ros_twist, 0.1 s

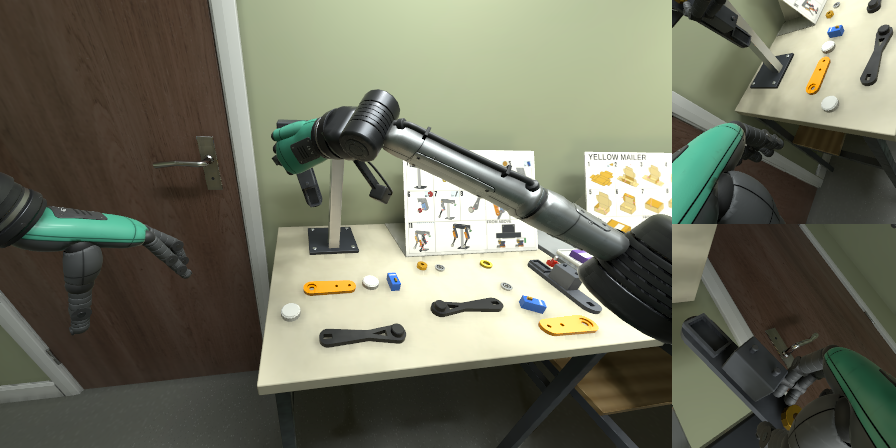R 709 -31 302, 100 -5 0, 4 86 -50, 28, tips 23 27 124, 24 71 125, 7 71 125, -10 40 66, -22 40 59. L 487 196 158, 0 0 -100, -75 67 0, 96, tips 15 12 123, 21 -106 124, 4 -106 125, -13 -107 122, -28 -104 102. Base. Camera 213 -15 404, 86 -16 -48, -16 -99 4

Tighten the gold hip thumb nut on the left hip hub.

right_twist: {linear: {x: 0.001, y: 0.011, z: 0.073}, angular: {x: 0.00, y: 0.00, z: 0.00}}
right_gripper: {position: 0.031}
right_thumb: {thumb_x: -0.060, thumb_y: -0.033, thumb_z: 0.004}
right_index: {index_x: 0.000, index_y: 0.000, index_z: 0.000}
right_middle: {middle_x: 0.000, middle_y: 0.000, middle_z: 0.000}
right_ring: {ring_x: 0.000, ring_y: 0.000, ring_z: 0.000}
right_little: {little_x: 0.000, little_y: 0.000, little_z: 0.000}
left_twist: {linear: {x: 0.000, y: 0.000, z: 0.000}, angular: {x: 0.00, y: 0.00, z: 0.00}}
left_gripper: {position: 0.096}
left_thumb: {thumb_x: 0.000, thumb_y: 0.000, thumb_z: 0.000}
left_index: {index_x: 0.000, index_y: 0.000, index_z: 0.000}
left_middle: {middle_x: 0.000, middle_y: 0.000, middle_z: 0.000}
left_ring: {ring_x: 0.000, ring_y: 0.000, ring_z: 0.000}
left_little: {little_x: 0.000, little_y: 0.000, little_z: 0.000}
cmd_vel: {linear: {x: 0.000, y: 0.000}, angular: {z: 0.00}}
